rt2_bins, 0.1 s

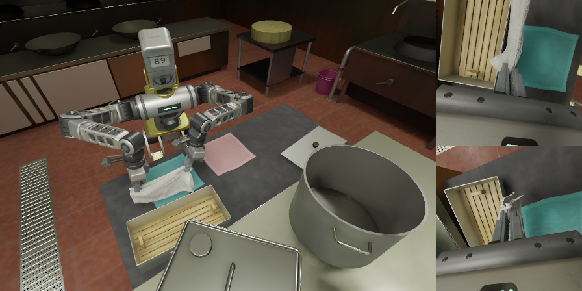R 501 -227 219, 4 -20 -98, -99 -10 -2, 5. L 481 -28 219, 6 -38 -92, -100 -9 -3, 4. Base. Camera 1070 -127 892, -67 27 -69, 38 92 -1

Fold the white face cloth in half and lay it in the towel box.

0 128 128 128 128 128 128 255 128 128 128 128 128 128 255 127 128 128
